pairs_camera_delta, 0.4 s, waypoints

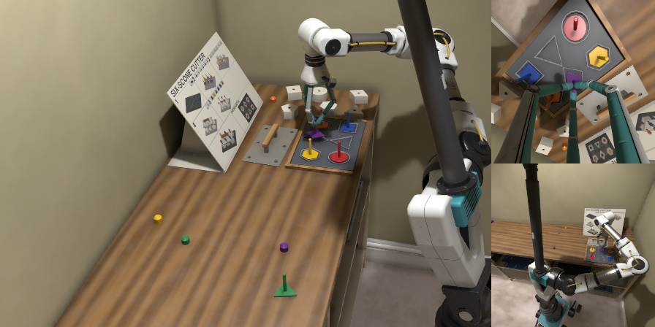R 218 -130 1831, 8 81 59, -100 8 3, 4, tips 0 -6 199, 8 5 199, -8 5 199. Base. Camera 1074, -7 -80 -59

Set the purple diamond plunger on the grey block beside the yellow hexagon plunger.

position x=+1 y=+10 z=+4 rotation rx=-0.6 ry=-4.7 rz=-4.3 grip=-4 thumb thumb_x=+0 thumb_y=+3 thumb_z=-1 index index_x=-5 index_y=-3 index_z=-2 middle middle_x=+8 middle_y=-2 middle_z=-3 | base forward=+0 left=+0 turn_left=+0.0
